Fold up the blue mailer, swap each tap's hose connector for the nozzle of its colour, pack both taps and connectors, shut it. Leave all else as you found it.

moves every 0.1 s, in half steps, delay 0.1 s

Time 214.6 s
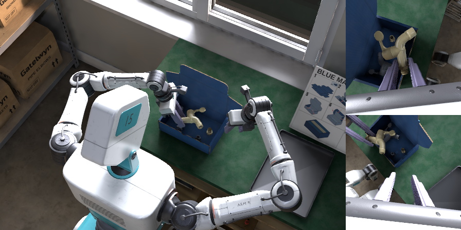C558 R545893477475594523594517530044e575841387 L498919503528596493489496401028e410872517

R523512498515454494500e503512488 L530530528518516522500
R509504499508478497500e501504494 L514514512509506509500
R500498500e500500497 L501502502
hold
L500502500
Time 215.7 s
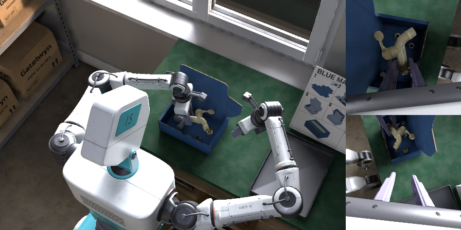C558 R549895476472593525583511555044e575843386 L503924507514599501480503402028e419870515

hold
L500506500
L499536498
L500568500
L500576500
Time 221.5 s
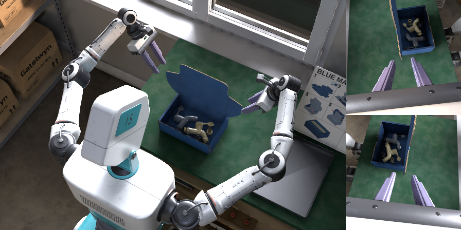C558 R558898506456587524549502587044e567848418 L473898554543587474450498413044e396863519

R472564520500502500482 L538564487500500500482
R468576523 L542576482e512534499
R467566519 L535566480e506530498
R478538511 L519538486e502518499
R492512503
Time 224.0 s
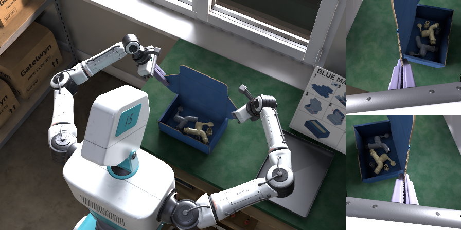C558 R547914507470587540581501559002e573850406 L480914546549587494489499401002e383874517

R491500494500526500500 L499500488498476501500
R491500494500526500500 L502500489498474501500
R489500495500526500500 L502500489500474500500
R489500495500526500500 L502500489500474500500
R489500495499524498500e496478498 L502500489500474500500
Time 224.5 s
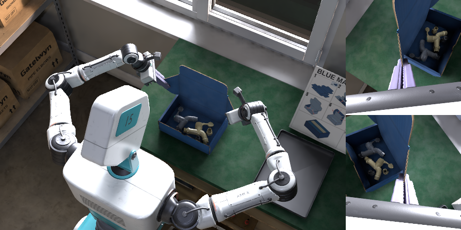C558 R544914505482587547594500535002e574846401 L480914542549587508517500401002e377875516

R489500495499524498500e494476502 L502500489498476501500
R488500497500526500500e494480505 L502500489500476500500e498492501
R489500498502526499500 L502500489502474499500
R487500499502524499500 L503500488502474499500
R487502499500524500500 L503500488502476499500
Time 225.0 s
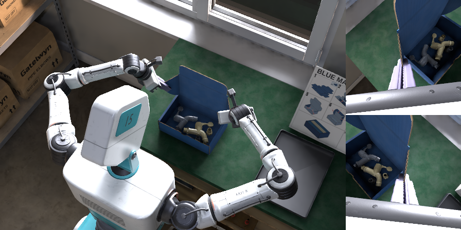C558 R542914504494586551599499513002e572842401 L481914540547586520538500408002e377874516

R487502499502526499500 L506502488502476499500
R488502497502526499500 L506502488502476499500
R488502497502524499500 L505502486502476499500
R489502498502524499500 L505500489502476499500
R489502498504522499500e488486521 L505502489503478498500
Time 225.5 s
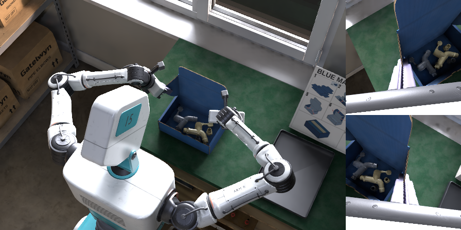C558 R538914504507585552599499488002e570838405 L482915537542585532560501420002e380874516

R489502498506520498500 L505502489504480495500
R489502498506518498500 L505502489504482495500
R489502498506518498500 L505502489504482495500
R487504499507518500500 L505504489504482495500
R488504501507518500500 L503504490505484494500
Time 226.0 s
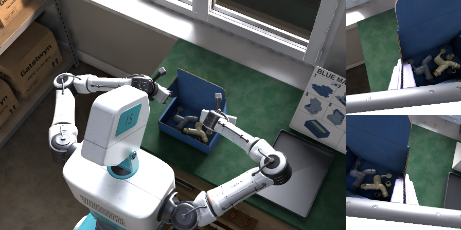C558 R535915503521581555594498467002e567836412 L483915534537581545576502435002e386876517

R490504500507518500500 L504504492505484494500
R489504498506518498500 L506504491504482495500
R490504497506518498500 L505504489504482495500
R492506499506516498500 L501504492505484494500
R494504499504508499500 L501502494
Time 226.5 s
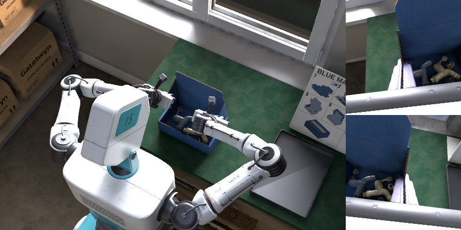C558 R533916503531577556588500452002e564837418 L484916531533577554585500447002e391879517

L502502499502498499500
hold
hold
R498504497503502498500 L499504498503498498500
R496506495508502494500e494500509 L498506494508498494500
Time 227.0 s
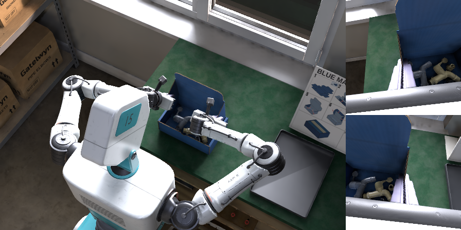C558 R532916503533575557586500450002e564838420 L484917531533576557587500450002e392880516

R495508494511502495500 L497508492511498495500e494506499
R495508494509502496500 L497506492511498495500
R496508495509502496500 L498508494510498493500
R495508494510502493500 L498508494510498493500
R495508494508504494500 L498508494510498493500
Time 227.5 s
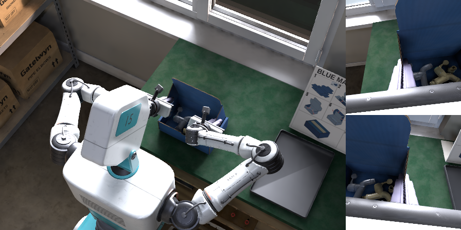C558 R531918501538567564586501448002e563840422 L483919529536567565588499452002e390883516

R496508495509502496500 L496508495511498495500
R496508495511500495500 L496508495511498495500
R496508495508500494500 L496508495511500495500
R496510495508502494500 L496508495509500496500
R496510495510502493500e491512519 L498508494511500495500
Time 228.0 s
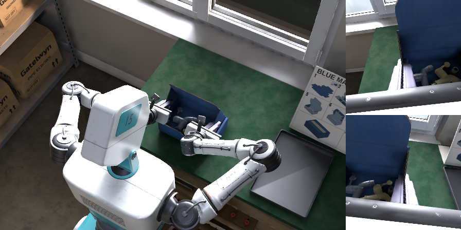C558 R530920500542559569585501448002e562844425 L482921528539559571588499452002e389886515

R498510494510500493500e490512517 L498508494510500493500
R496510495508500494500 L496508495510500493500
R496510495510500493500 L496508495511500495500
R498510497510500493500 L498508494511500495500
R499510496508502494500 L499508496508500494500
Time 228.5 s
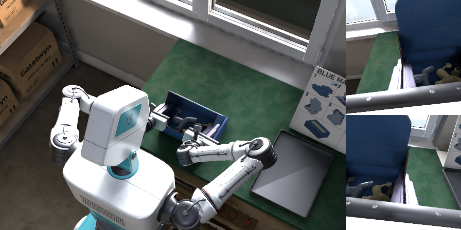C558 R529923499545547576585502448002e560850430 L481923526543547577588499452002e388891513

R499510496508502494500 L499508496510500493500e498508497
R499510496510500493500 L498510497511500495500
R499510498510500493500 L498508497511500495500
R499510498511502495500 L498508497510500493500
R498510497511502495500e495532511 L500508497510500493500
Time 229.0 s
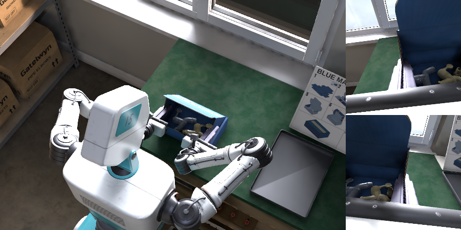C558 R529925498548537580585502448002e558855433 L481925526545537581588498452002e387894511

R499510496510500493500e498538504 L500508497508500494500e500504497
R499510498508500494500e497536502 L499508496508500494500e502512496
R499506498505500496500 L499506498505500496500
L500502500502500499500
R500502500 L500500500
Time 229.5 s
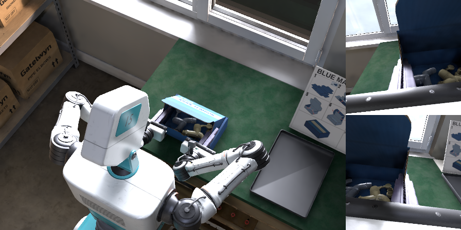C558 R529927497549529582585502448002e556864435 L481927525546529584588498452002e388897510

hold
L500500500500500500520
hold
hold
hold
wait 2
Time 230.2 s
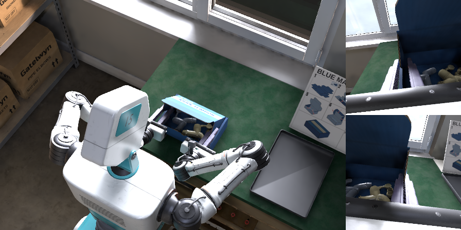C558 R529927497549529582585502448002e556864435 L481927525547529584588498452022e388897510

L498500497
L489498478
L478496459
L472498451
L467496457500496500504e503516490
L437488498500476500500e495516489
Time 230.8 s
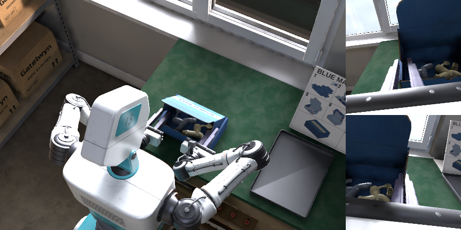C558 R529927497549529582585502448002e556864435 L477927517547529583588498452022e387900508

L415476546500460503521e473524480
L449468579496476518500e463492500
L495462595491500531524e470444527
L516456594488510538500e484424536
L516454577486514539506
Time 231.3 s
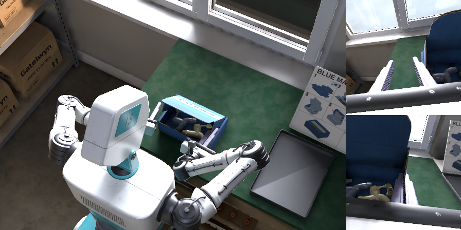C558 R529927497549529582585502448002e556864435 L465918533527539588593511466060e380893511

L513454542484522539500
L511456509481532538507
L511456495479534540500
L513458493480534541507
L516458491480534541500
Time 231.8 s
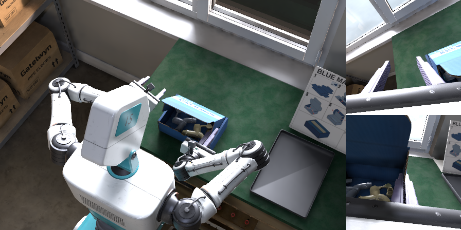C558 R529927497549529582585502448002e556864435 L468905540529563572571536440081e380875516

L516460488479534540507
L516462488479536540500
L517466490480536541507
Re500500500 L519472489480534541500e554438506
L521478488479534540500e547422500
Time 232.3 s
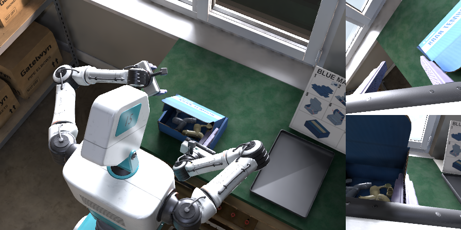C558 R529927497549529582585502448002e556864435 L473895537520585549530542415094e392860519

L525482484479536530500e539436496
L535484480478540521500e541462495
L543488474477540516500
L548488468477540516500e559474489
L552490463477540516500e567466484
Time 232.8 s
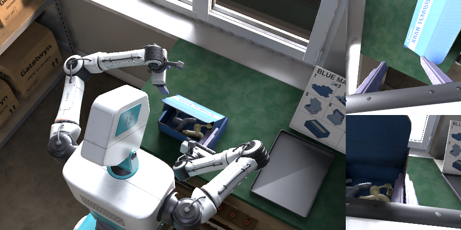C558 R529927497549529582585502448002e556864435 L482890531511597524487525404094e406848517

L554490461477540516500e574472479
L552494463477540516500e579472473
L550498466479538515500e580478467
L548504470487522507500e564492473
L544512473e546502482
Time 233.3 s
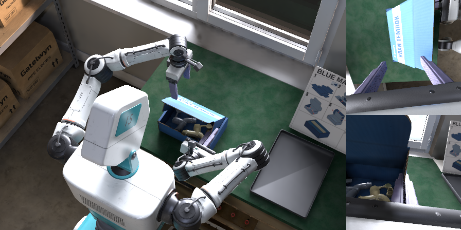C558 R529927497549529582585502448002e556864435 L495888522500600502452501412094e424842511

L542520477502500499500e535506484
L539522479
L525516487
hold
hold
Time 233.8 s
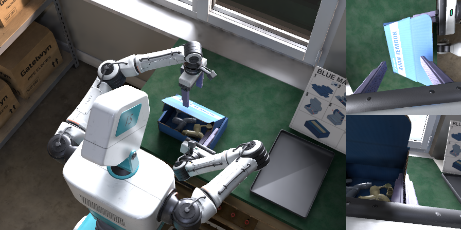C558 R529927497549529582585502448002e556863435 L506893515500600500450500413094e434844506

hold
L489522481
L479546464
L481554470
L489556481497500502500
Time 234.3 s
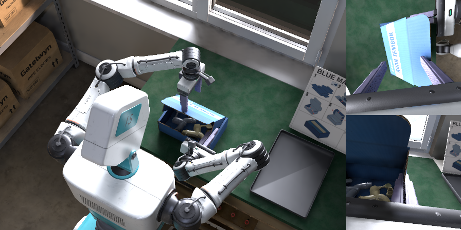C558 R529927497549529582585502448002e556864435 L504897512500600501450501413094e430846509

L494554492486502508500
L499546498478502514503
L501538502475500516500
L502534506475500516504
L502530506475500516500
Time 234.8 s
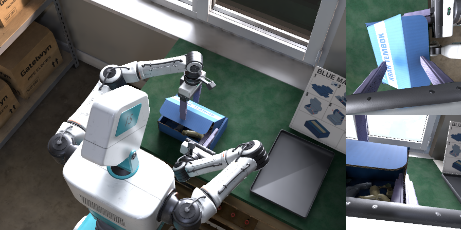C558 R529927497549528582585502448002e556864435 L502908509492599485451483415094e435854508

L502526506478500514493
L504524505495500504500
L503520508511500495478
L503518508514500492500
L504516509511500495500
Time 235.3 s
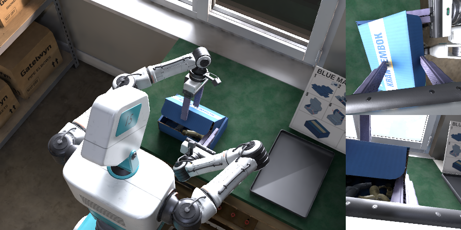C558 R529927497549529582585502448002e556864435 L503914510485595474452470418079e442857503

L504514505
L502510503
hold
hold
R500500500498500501520
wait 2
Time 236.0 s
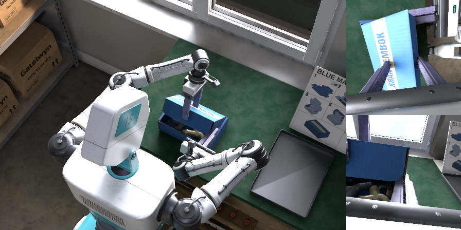C558 R529927497550529582585502448002e556864435 L503915511486596477451473417077e442858503

hold
hold
hold
R495500489e507514493
R481498470e509540486 Le497496500
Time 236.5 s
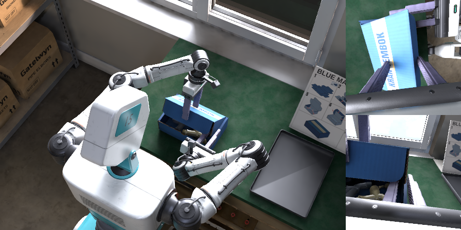C558 R528926496549529582585502448022e557865434 L503915511486596477451473417078e441858504

R473498456e509558481
R472498451e506562481
R487498458503504500504e503556480
R511496470501512502500e514570455
R531492478500518500500e524604414
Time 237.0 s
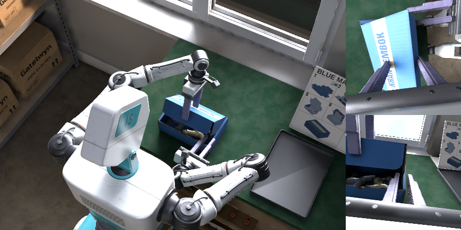C558 R523926485551529581584503446023e559877430 L503915511486596477451473417078e441857504

R542490477502520499500e516610399
R544490476502520499500e502590410
R543492481499518498487e493568426
R558496505489510505500e514518441
R572500535481502514474e537468456
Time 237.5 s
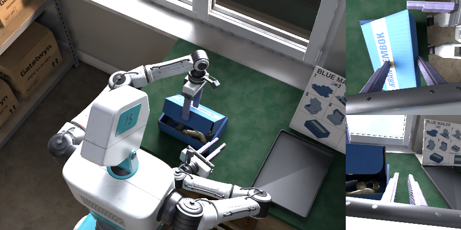C558 R537923481564534569573501431026e562901404 L503915511486596477451473417078e441857504

R570502563477496519500e538444480
R560504580474494522500
R543510580469488532500
R525516573467480543500
R515518565469476549500
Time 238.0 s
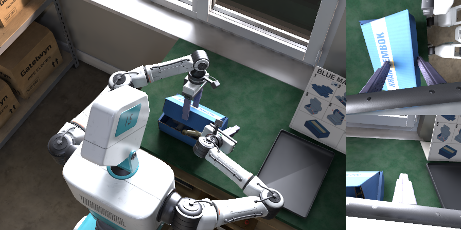C558 R551925500545567560578503438000e570888403 L503915511486596477451473417078e441857504

R510518562470474551500
R504516556470474551500
R497516551470476551500
R485516551480478551500
R470516551494480554500
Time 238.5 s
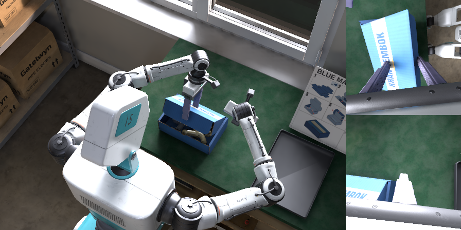C558 R553929514499590544583525451000e569882410 L503915511486596477451473417078e441857504

R456520549500482554500
R444522545499484553500
R442522539499484550500
R446520534498486546500
R445524530497490534500
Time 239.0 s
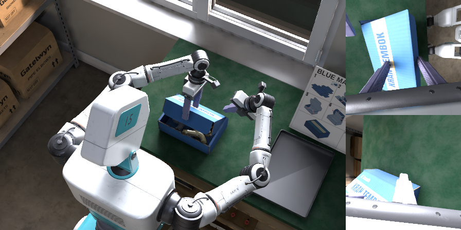C558 R537934527444575536565566464000e555887430 L503915511486596477451473417078e441857504

R439532529499496516500
R441536528
R448530523
R460522509
R476510490e514518475
